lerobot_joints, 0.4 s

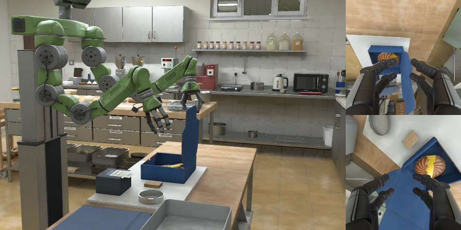R joints -9 -5 55 80 50 -136 -76, 572 -129 259, 40 4 -91, -66 71 -26, 50, tips 18 -38 147, 18 28 147, -18 30 147, -18 -29 147. L joints 11 30 35 63 99 -164 -100, 632 209 295, 17 -34 -93, 99 8 15, 29, tips 18 23 147, 18 -22 147, -18 -22 147, -18 22 147. Torso joints 837. Base. Camera 1080 -1699 591, -27 95 -16, 96 28 1
{"right_j1.pos": -8.6, "right_j2.pos": -4.8, "right_j3.pos": 55.4, "right_j4.pos": 80.4, "right_j5.pos": 50.1, "right_j6.pos": -136.5, "right_j7.pos": -76.0, "right_grip.pos": 39, "right_thumb_x.pos": 18.4, "right_thumb_y.pos": -37.6, "right_thumb_z.pos": 147.0, "right_index_x.pos": 18.4, "right_index_y.pos": 28.2, "right_index_z.pos": 146.9, "right_middle_x.pos": -18.4, "right_middle_y.pos": 29.8, "right_middle_z.pos": 146.9, "right_ring_x.pos": -18.4, "right_ring_y.pos": -29.4, "right_ring_z.pos": 146.9, "left_j1.pos": 10.7, "left_j2.pos": 29.6, "left_j3.pos": 34.5, "left_j4.pos": 62.5, "left_j5.pos": 98.8, "left_j6.pos": -164.1, "left_j7.pos": -99.8, "left_grip.pos": 23, "left_thumb_x.pos": 18.4, "left_thumb_y.pos": 22.6, "left_thumb_z.pos": 146.9, "left_index_x.pos": 18.4, "left_index_y.pos": -22.5, "left_index_z.pos": 146.9, "left_middle_x.pos": -18.4, "left_middle_y.pos": -22.5, "left_middle_z.pos": 146.9, "left_ring_x.pos": -18.4, "left_ring_y.pos": 22.5, "left_ring_z.pos": 146.9, "t1.pos": 837.2, "forward.pos": 0.0, "left.pos": 0.0, "turn_left.pos": 0.0}

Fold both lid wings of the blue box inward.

{"right_j1.pos": -5.7, "right_j2.pos": 9.4, "right_j3.pos": 54.5, "right_j4.pos": 65.9, "right_j5.pos": 58.4, "right_j6.pos": -146.4, "right_j7.pos": -94.3, "right_grip.pos": 29, "right_thumb_x.pos": 18.4, "right_thumb_y.pos": -28.5, "right_thumb_z.pos": 147.0, "right_index_x.pos": 18.4, "right_index_y.pos": 26.0, "right_index_z.pos": 146.8, "right_middle_x.pos": -18.4, "right_middle_y.pos": 25.6, "right_middle_z.pos": 146.9, "right_ring_x.pos": -18.4, "right_ring_y.pos": -25.9, "right_ring_z.pos": 146.8, "left_j1.pos": 10.5, "left_j2.pos": 42.6, "left_j3.pos": 23.1, "left_j4.pos": 54.4, "left_j5.pos": 96.2, "left_j6.pos": -159.9, "left_j7.pos": -106.4, "left_grip.pos": 23, "left_thumb_x.pos": 18.4, "left_thumb_y.pos": 23.1, "left_thumb_z.pos": 147.3, "left_index_x.pos": 18.4, "left_index_y.pos": -22.8, "left_index_z.pos": 147.0, "left_middle_x.pos": -18.4, "left_middle_y.pos": -22.8, "left_middle_z.pos": 147.0, "left_ring_x.pos": -18.4, "left_ring_y.pos": 22.8, "left_ring_z.pos": 147.0, "t1.pos": 837.2, "forward.pos": -0.1, "left.pos": -0.2, "turn_left.pos": 0.0}
